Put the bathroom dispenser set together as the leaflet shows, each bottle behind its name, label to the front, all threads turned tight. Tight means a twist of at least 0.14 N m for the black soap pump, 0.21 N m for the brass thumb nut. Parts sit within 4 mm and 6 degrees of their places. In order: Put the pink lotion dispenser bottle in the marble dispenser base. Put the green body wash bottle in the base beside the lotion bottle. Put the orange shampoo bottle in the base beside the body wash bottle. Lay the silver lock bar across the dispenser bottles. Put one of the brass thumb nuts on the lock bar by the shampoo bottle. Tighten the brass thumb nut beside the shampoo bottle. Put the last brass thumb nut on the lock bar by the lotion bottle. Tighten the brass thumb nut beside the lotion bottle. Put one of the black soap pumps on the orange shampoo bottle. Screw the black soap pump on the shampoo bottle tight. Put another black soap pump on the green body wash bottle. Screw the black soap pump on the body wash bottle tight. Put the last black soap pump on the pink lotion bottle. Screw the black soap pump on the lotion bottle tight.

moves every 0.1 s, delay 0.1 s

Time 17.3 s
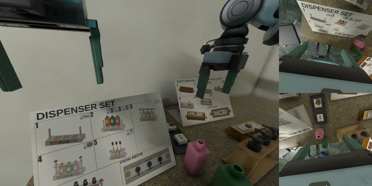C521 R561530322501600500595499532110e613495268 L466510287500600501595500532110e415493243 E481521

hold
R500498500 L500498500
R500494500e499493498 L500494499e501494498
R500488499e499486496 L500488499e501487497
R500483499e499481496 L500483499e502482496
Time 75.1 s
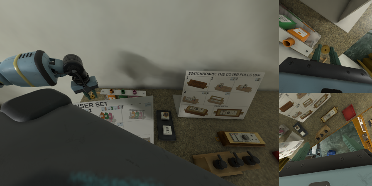C549 R619523275501600500590499457110e611483200 L433606335500600500419500442027e368543296 E525550

L518484522500447500500e517490524
L517487524500452500500
L513491520501465500500
L507497512500479500500
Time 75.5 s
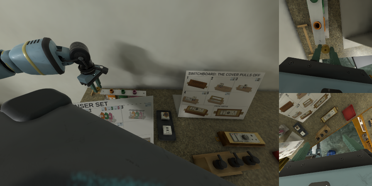C549 R619524276501600500590499457110e611483200 L440599345500600500479500402027e375539305 E525550

L503499506500490500500
L501500502
hold
hold
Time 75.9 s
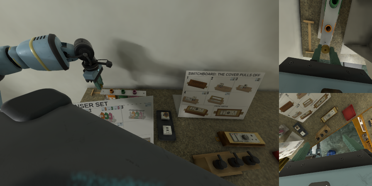C549 R619524276501600500590499457110e611483200 L442599347500600500492500400027e376539306 E525550

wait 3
L500503500
L500508501
L500513501
L500516501
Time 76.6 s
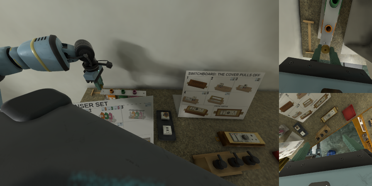C549 R619524276501600500590499457110e611483200 L442601347500600500492500400027e377540306 E525550

L500516500
L500513500
L500509500
L500506500
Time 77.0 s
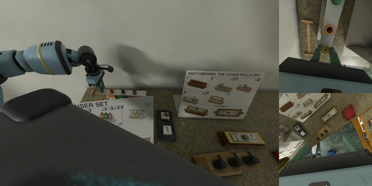C549 R619524276501600500590499457110e611483200 L441608347500600500492500400027e377541307 E525550

L500504500
hold
hold
L500502500
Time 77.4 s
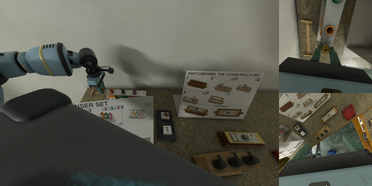C549 R619524276500600500590499457110e611483200 L442609347500600500492500400027e377541307 E525550

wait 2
L500502500500515500490
L500501500500531499500
L500501500500545499500
L500501500500553500500e501497501
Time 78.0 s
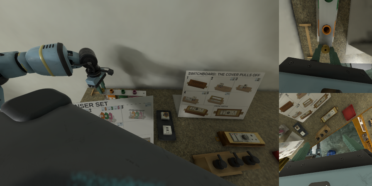C549 R619524276500600500590499457110e611483200 L441609347501600500463500407027e377542307 E525550

L500501500500557500500
L500501500499558500500
L500500500499558500500
L500500500500559499500
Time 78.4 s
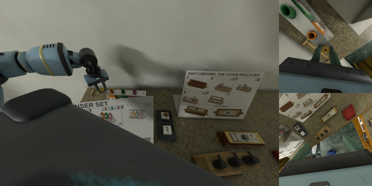C549 R619524276501600500590499457110e611483200 L441609347500600499406500466027e377541307 E525550

L500501500500560499500e500498500
L501501500500560499500
L501501500500559499500
L501501500500560499500
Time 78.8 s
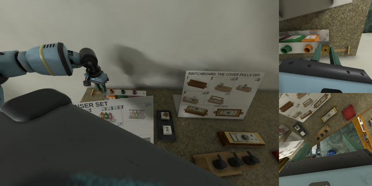C549 R619524276501600500590499457110e611483200 L441609347499600500414500551027e377541307 E525550

L501501500499561499500
L501501500499560500500e502497502
L501501500499560499500
L501501500499560499500
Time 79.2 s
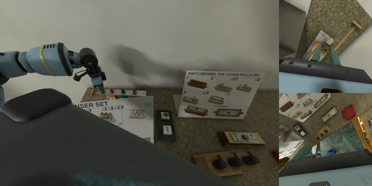C549 R619524276501600500590499457110e611483200 L441609347499600500485499599027e378540307 E525550

L501501499499560499500
L501501499500560499500
L501501499499560500500e501498501
L501501499499558500500
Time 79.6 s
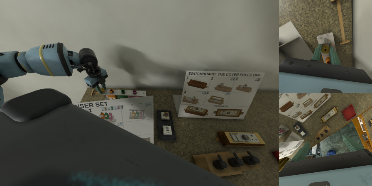C549 R619523276501600500590499457110e611483200 L441609347499600501568499573027e377541307 E525550

L501501499499557499500
L501501499499557499500
L501501499499557499500
L501501499500558499500e499498499
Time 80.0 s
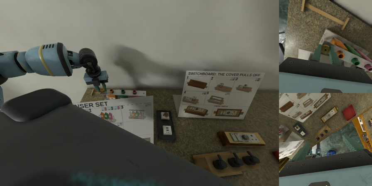C549 R619524276501600500590499457110e611483200 L441609347500600501600500497027e377541307 E525550

L501501499500553499500
L500501499499544500500
L500500499499530500500
L500500499499514500500
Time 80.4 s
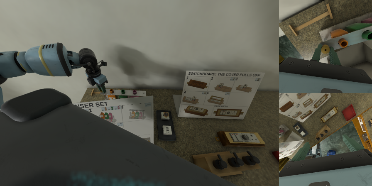C549 R619524276501600500590499457110e611483200 L442609347500600501577500437027e377541307 E525550

L500501499500503500510
hold
hold
hold
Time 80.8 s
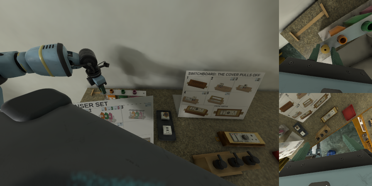C549 R619524276501600500590499457110e611483200 L441609347500600501569501428037e377541307 E525550

L500500500499493500500
L500500500500479500500
L500500500500464500500
L500500500500451500500
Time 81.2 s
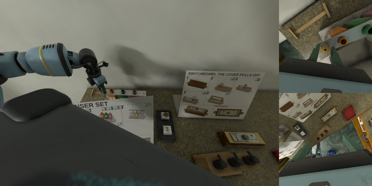C549 R619524276501600500590499457110e611483200 L441609347500600501583500444037e377541307 E525550

L500500500500445500500e501497501
L500501500500443501500
L501500501500442501500
L500500500500442500500
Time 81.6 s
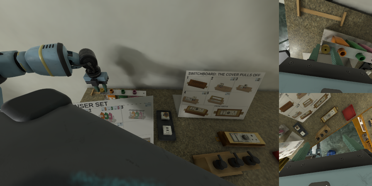C549 R619523275500600500590499457110e611483200 L441609347500600500598500521037e377541307 E525550

L500500500501442500500
L500500500500442501500
L500500500500443500500e501497501
L500500500500443500500
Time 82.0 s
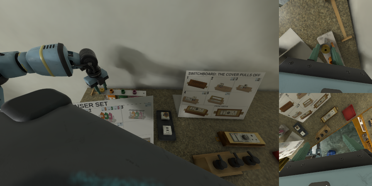C549 R619523275501600500590499457110e611483200 L442609347499600500547500588037e378541307 E525550

L500500500500442500500
L500500500500442501500
L500500500500442501500
L500500500500442501500
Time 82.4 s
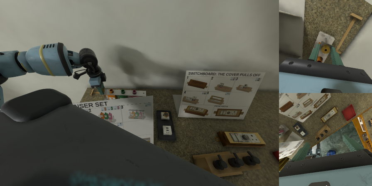C549 R619523275501600500590499457110e611483200 L442609347499600500465500594037e378541307 E525550

L500500500501442500500e499498499
L500500500501443500500
L500500500500443500500
L500501500500442501500
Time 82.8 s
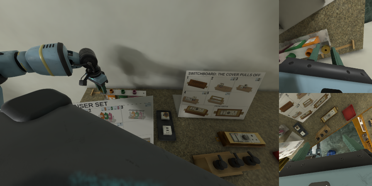C549 R619523275501600500590499457110e611483200 L441609347500600500406500534037e377541307 E525550

L500500500500442501500
L500500500500443500500e499498499
L500500500500443500500
L500500500500443500500
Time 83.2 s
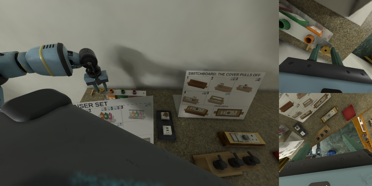C549 R619523275501600500590499457110e611483200 L441609347501600500413500452037e377541307 E525550

L500500499500447501500
L500500500500456501500
L500500500500471500463
L500500500500487500500
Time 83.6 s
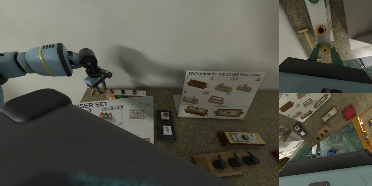C549 R619523275500600500590499457110e611483200 L441609347500600500465500406037e377542306 E525550

L500500500500497500500
hold
hold
hold
L500500500500514500500e501496501
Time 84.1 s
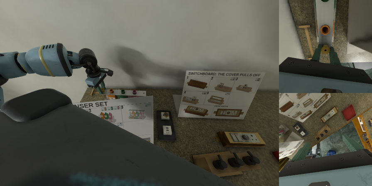C549 R619523275500600500590499457110e611483200 L441609347501600500471500404027e377542306 E525550

L500500500500530500500
L500500500499544499500
L500501500499553499500
L500501500500557499500
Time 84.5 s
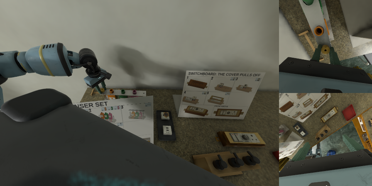C549 R619523275500600500590499457110e611483200 L441609347501600499429500429027e377541307 E525550

L500501500500557500500
L500501500500557500500e502497502
L500501500500558499500
L500501500499558499500
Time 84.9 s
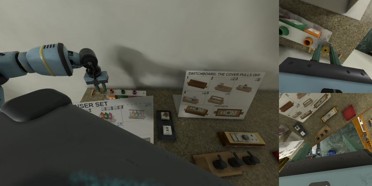C549 R619523275501600500590499457110e611483200 L441609347500600499400500506027e378541307 E525550

L501501500499558499500
L501501500500558499500
L501501500500558499500e500498500
L501501500500557499500
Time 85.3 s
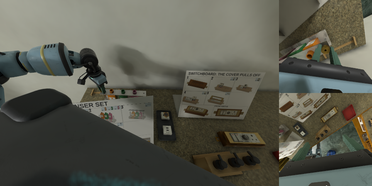C549 R619523275501600500590499457110e611483200 L441609347499600499440500580027e378541307 E525550

L501501500500558499500
L501501500499558499500
L501501499499558499500
L501501499499558499500e500498500
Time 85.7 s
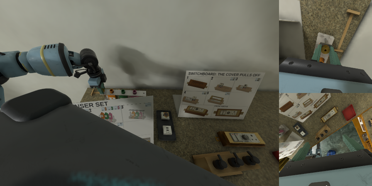C549 R619524276501600500590499457110e611483200 L441610347498600501510500599027e378541307 E525550

L501501499499557500500
L501501499500557500500
L501501499499558499500
L501501499499558499500
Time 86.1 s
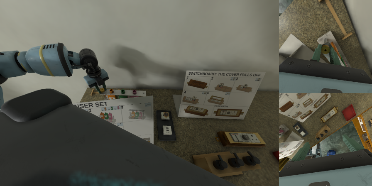C549 R619523275501600500590499457110e611483200 L441609347499600502587500549027e377541307 E525550

L501501499499558499500e499498499
L501501499500558500500
L501501499500556500500
L501501499499548499500
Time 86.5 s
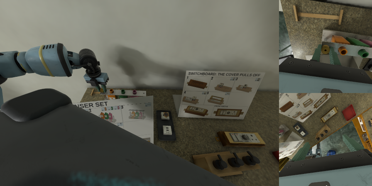C549 R619523276501600500590499457110e611483200 L441610347500600502594501466027e377541306 E525550

L500501499499537500500
L500501499500521500500
L500501499500508500510
hold
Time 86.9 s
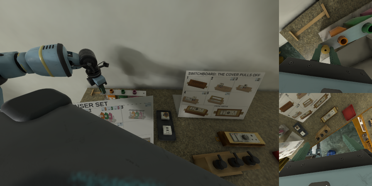C549 R619524276500600500590499457110e611483200 L441610347501600501569501428027e377541306 E525550

hold
hold
L500500500500497500500
L500499500500485500500
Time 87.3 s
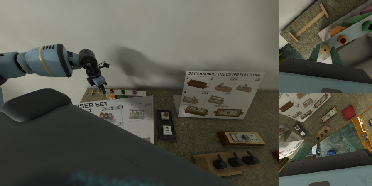C549 R619523276501600500590499457110e611483200 L441610347501600501569500428037e377541306 E525550

L500499500500471500500e501497501
L500500500500457500500
L500500500500448500500
L500500500499444500500
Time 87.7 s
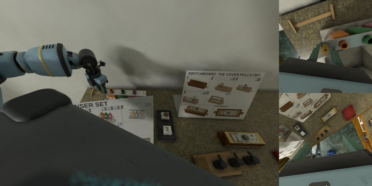C549 R619523275500600500590499457110e611483200 L441610347500600501595500469037e377541306 E525550

L500499500499442500500
L500500500500442501500e502498502
L500500500500442501500
L501500501500442500500
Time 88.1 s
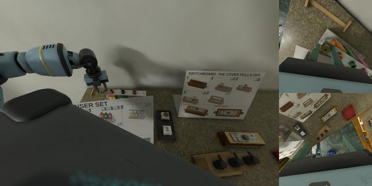C549 R619523275501600500590499457110e611483200 L441609347499600500586500551037e377541307 E525550

L500501500500442500500
L499500500501442501500e500498500
L500499500501443501500
L501499500500443500500
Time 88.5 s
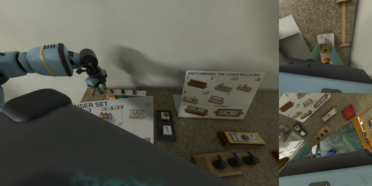C549 R619523276501600500590499457110e611483200 L441610347499600500517500599037e378541307 E525550

L500501500500442500500
L499501500500442500500
L500500500500443500500e500498500
L500500500500442501500
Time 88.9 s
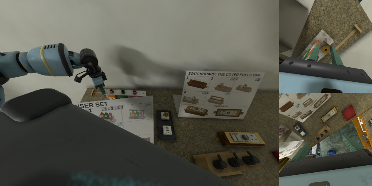C549 R619524276501600500590499457110e611483200 L441610347500600499437501577037e377541307 E525550

L501499500500442501500
L500500500500442501500
L499500500501442500500
L500500500501442500500e499498499
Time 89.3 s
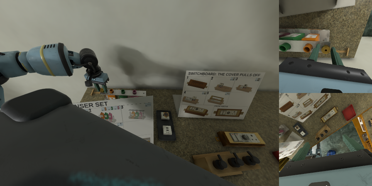C549 R619523275500600500590499457110e611483200 L442609347500600499400500502037e377541307 E525550

L500500500500442501500
L501500500500443501500
L500500500500444500500
L500500500500452500500
